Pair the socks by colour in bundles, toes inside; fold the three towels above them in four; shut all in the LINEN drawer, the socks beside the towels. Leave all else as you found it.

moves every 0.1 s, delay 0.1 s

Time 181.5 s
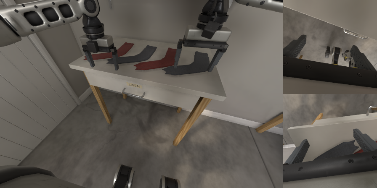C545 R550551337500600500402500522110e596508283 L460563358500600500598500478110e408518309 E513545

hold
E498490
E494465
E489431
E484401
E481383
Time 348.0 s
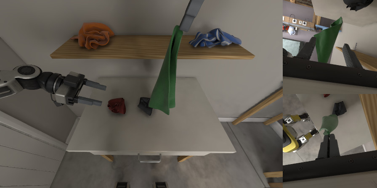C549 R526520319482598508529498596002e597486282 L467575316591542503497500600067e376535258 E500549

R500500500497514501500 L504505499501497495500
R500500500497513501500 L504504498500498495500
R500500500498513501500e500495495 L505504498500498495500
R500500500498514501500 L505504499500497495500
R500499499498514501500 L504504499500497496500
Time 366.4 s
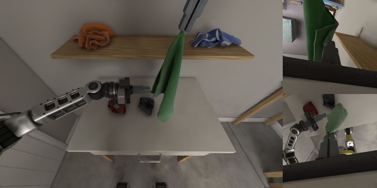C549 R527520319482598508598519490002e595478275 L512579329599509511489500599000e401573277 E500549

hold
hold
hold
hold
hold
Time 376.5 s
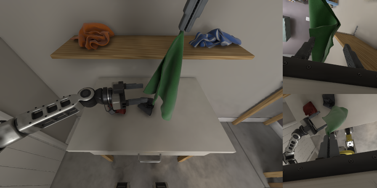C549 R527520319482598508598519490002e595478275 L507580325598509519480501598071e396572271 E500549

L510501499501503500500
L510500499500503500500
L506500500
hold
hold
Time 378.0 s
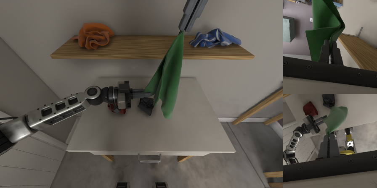C549 R527520319482598508598519490002e595478275 L512580325599508514485500599003e399574274 E500549

hold
hold
hold
hold
hold
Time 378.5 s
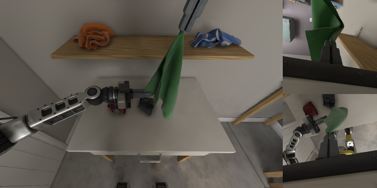C549 R527520319482598508598519490002e595478275 L512580325599508515485500599003e399574274 E500549

hold
hold
hold
hold
hold
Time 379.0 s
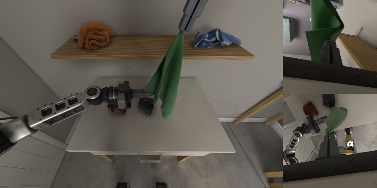C549 R527520319482598508598519490002e595478275 L512580325599508515485500599003e399574274 E500549

hold
hold
hold
hold
hold
hold
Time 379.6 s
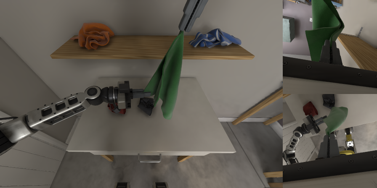C549 R527520319482598508598519490002e595478275 L512580325599508515485500599003e399574274 E500549

hold
hold
hold
hold
hold
hold
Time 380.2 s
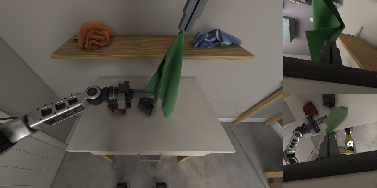C549 R527520319482598508598519490002e595478275 L512580325599508514485500599003e399574274 E500549

hold
R496503499501495500500 L490498498500501504500
R492506498503490499500 L481497497499501507500
R490508497503488499500 L477496496499502507500
R491507497503487500500 L477496496499502507500e482476497
R492507498503487500500 L478496497499502508500
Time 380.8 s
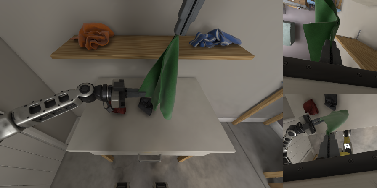C549 R524522318482598508598518503002e594478276 L505579323598516513487500599003e394567274 E500549

R492507498503487500500e497500503 L478496496499502508500
R491508497503487500500 L478496496499502508500
R490507497503488500500 L478496496500502507500
R491507498503488499500 L478497496500501507500
R492508498503487499500 L477496497499501508500
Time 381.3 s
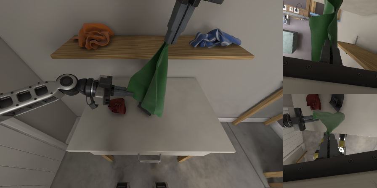C549 R519526317480598509595517528002e593479278 L493577322595531510490499600003e385555270 E500549

R492507497503487500500 L477496497499502508500
R491507497503488500500 L478496496499502507500
R491508498504488500500 L478496496499502507500
R491507498504488500500 L477496496499502508500
R491507497503487499500 L477496497499502508500
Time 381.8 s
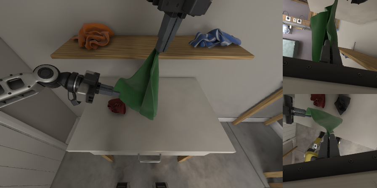C549 R514530316479597511585513550002e592481281 L480575319590544507493500600003e380547265 E500549

R491507497503487499500 L477496497500502507500
R491507498503488500500 L477496497500502507500
R491508498503488500500 L477496496499502508500
R490510497503488501500 L478495495499501508500
R489511495502488502500 L479494494500501508500
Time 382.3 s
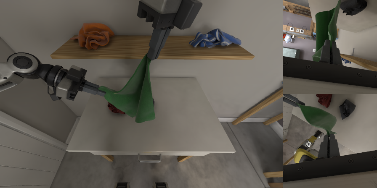C549 R509535315477597511571509570002e590483285 L467572318582557503496500600003e377541259 E500549

R488511495502489503500 L480493494500502508500
R487511495502489503500e498504505 L480493494500502509500
R488512495503489503500 L479494494500501509500
R488512496503489503500 L479494494500501508500
R488512495502488504500 L480493494500502508500
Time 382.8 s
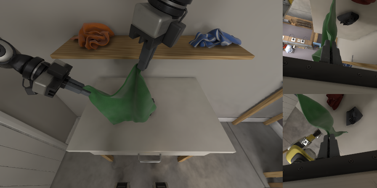C549 R502541312470595510554508584002e588486288 L455569314572569502498499600003e375536254 E500549

R488512495502488503500 L479493494500502508500
R488512495502489503500 L479493494500502508500
R487511495502489503500 L479493494500501509500
R488511495503489503500 L479494494499501509500
R488512495503489503500 L479494494499502508500
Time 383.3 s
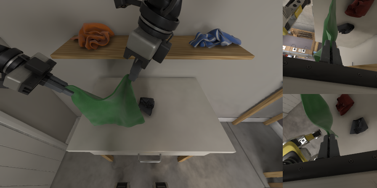C549 R495548309463593507533507594002e587491293 L444565311560580501500499600003e374533250 E500549

R488512495502489503500 L479493494500502508500
R488512495502488503500 L479493494500501508500
R488511495503488503500 L479493494500501508500
R488511495503489503500 L478493494500502509500
R488512495502489503500 L478493494500502509500
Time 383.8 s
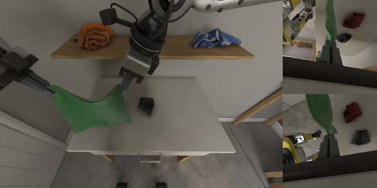C549 R489554306457590503512503599002e584496298 L432561308547588499503500600003e373531246 E500549

R489511495502490503500 L481493495500501508500
R493506497501494502500 L488496497
R498502499
hold
hold
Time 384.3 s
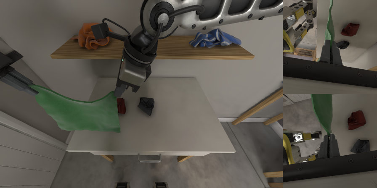C549 R484558305453588499498500600002e581500301 L424558305538593499504500600003e373530245 E500549

hold
L500500500500501500500
hold
hold
hold
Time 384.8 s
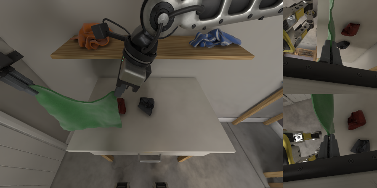C549 R484559305453588499498500600002e581500301 L424558305538593498505500600003e373530245 E500549

hold
hold
hold
hold
hold
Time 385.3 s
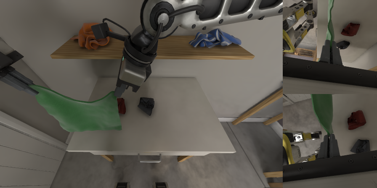C549 R484558305453588499498500600002e581500301 L424558305538593498505500600003e373530245 E500549

hold
hold
hold
hold
hold
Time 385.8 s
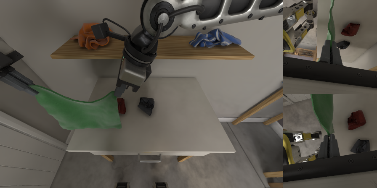C549 R484558305453588499498500600002e581500301 L424558305538593498505500600003e373530245 E500549

hold
hold
hold
hold
hold
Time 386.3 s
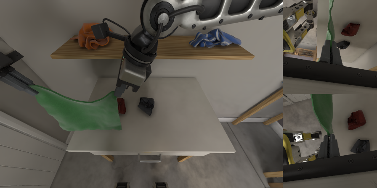C549 R484558305453588499498500600002e581500301 L424558305538593498505500600003e373530245 E500549

hold
hold
hold
hold
hold
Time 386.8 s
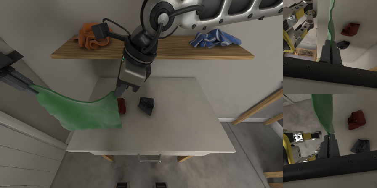C549 R484558305453588499498500600002e581500301 L424558305538593498505500600003e373530245 E500549

hold
hold
hold
L500500499
R502501497 L501501497
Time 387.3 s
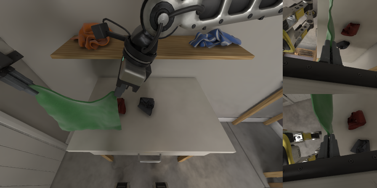C549 R484558305453588499498500600002e581500301 L424558305538593498505500600003e373530245 E500549

R503501494e503496497 L502503494
R504501493e503495496 L502503493
R504501493 L502503493
R503501493 L501504493
R503501493500499500500 L501504493
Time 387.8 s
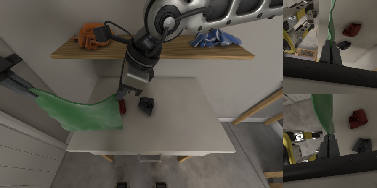C549 R486559302453588499498500600002e583498300 L425559303538593498505500600003e373529242 E500549

R503501493 L502503493
R503501493 L502503493
R504501493 L502504493
R504501494 L501504493
R504501493 L501503493
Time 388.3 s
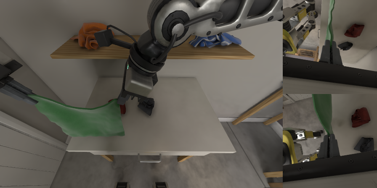C549 R488559298453588499497500600002e584498299 L425562299538593498505500600003e372527237 E500549

R503501493 L502503493
R503502493 L502504493
R504502493 L501504493
R504501493 L501503493
R503501493 L502503493
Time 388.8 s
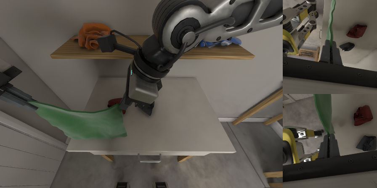C549 R490560294453588499497500600002e586497298 L426564295538593498505500600003e373526233 E500549

R503501494 L502504493
R503501494 L501503494
R502501496 L501501496
hold
hold
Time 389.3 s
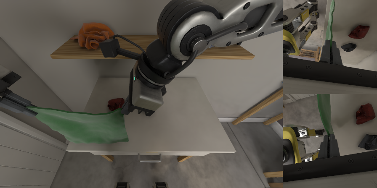C549 R491561291453588499497500600002e587497297 L427565292538593498505500600003e373525229 E500549

hold
R500500500501500500500
hold
hold
hold
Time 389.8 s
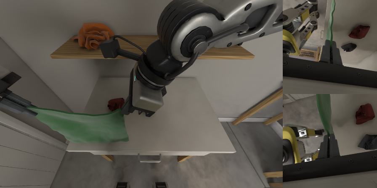C549 R491561291453588499497499600002e587496297 L427565291538593498505500600003e373525229 E500549

hold
hold
hold
hold
R500502500 L499503500499500501500
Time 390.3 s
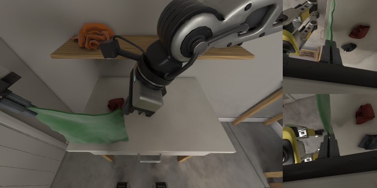C549 R491561291453588499497499600002e587496297 L427565291538593498505500600003e373525229 E500549

R500504500499500501500 L499506500
R500506501 L499508502
R500507503 L500508503
R500508503 L500508503
R500508503 L500509504
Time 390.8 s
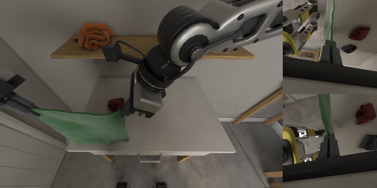C549 R491563292453588498497500600002e587498297 L427568292537593497505501600003e373525230 E500549

R500508504 L500508504
R500509505 L500508504
R500510507 L500510507
R500511509 L500512510
R500512511e498505503 L500512511
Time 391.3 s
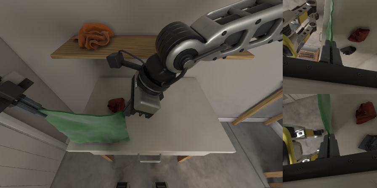C549 R491568294453588498497500600002e587501299 L427573295537593497505501600003e373526233 E500549

R500513511 L500512511
R501513511 L500512511
R500512512 L500512512
R500513513 L500513513
R500514515 L500515514
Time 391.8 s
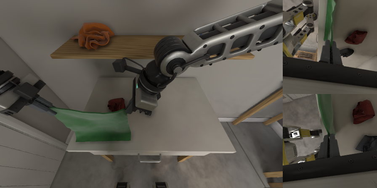C549 R491575300453588498497500600002e586505301 L427580301537593497505501600003e372529239 E500549

R501515515 L500515515
R501515515 L500514516
R500514515 L500514515
R500514515 L500515515
R500515515 L500515515
